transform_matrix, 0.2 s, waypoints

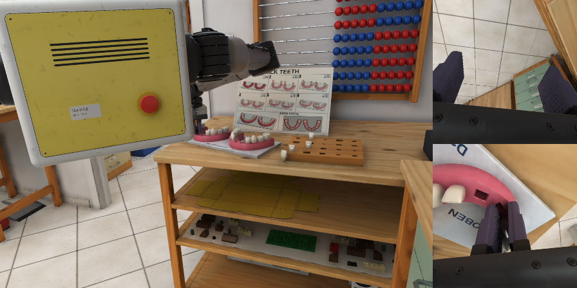R 536 -336 834, 0 0 -100, 15 99 0, 12. L 449 15 1140, 0 0 -100, 0 -100 0, 94. Base. Camera -673 17 1196, 89 -32 -32, -36 -93 -6
right matrix: -0.988 0.153 -0.002 0.536 0.153 0.988 -0.003 -0.336 0.001 -0.004 -1.000 0.834; gripper: 0.012
left matrix: 1.000 0.000 -0.001 0.449 0.000 -1.000 0.000 0.015 -0.001 0.000 -1.000 1.140; gripper: 0.094
base: 0.000 0.000 0.000

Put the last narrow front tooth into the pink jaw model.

right gripper: 0.007
left matrix: 1.000 0.000 0.000 0.449 0.000 -1.000 0.000 0.015 0.000 0.000 -1.000 1.140
